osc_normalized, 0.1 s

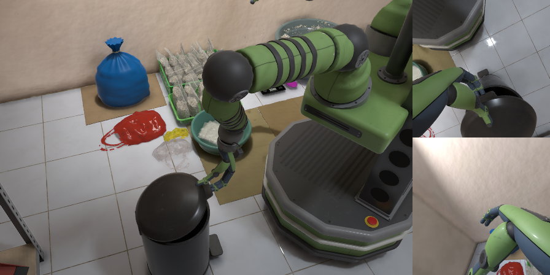R 609 -73 770, 45 88 -18, 90 -44 6, 118, tips 15 -28 141, 23 110 144, 6 110 144. L 265 552 453, 29 73 -62, 28 56 78, 46, tips 15 -11 146, 23 -72 144, 6 -72 144. Camera -245 1122 1463, 46 -52 -72, -75 -66 0

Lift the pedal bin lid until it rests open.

[0.000, 0.000, 0.000, 0.000, 0.000, 0.000, -1.00, 0.000, 0.000, 0.000, 0.000, 0.000, 0.000, 0.000, 0.000, 0.000, 0.024, 0.047, 0.093, -0.033, 0.038, -0.007, 0.26, 0.000, 0.000, 0.000, -0.001, 0.006, 0.001, 0.000, 0.009, -0.001]
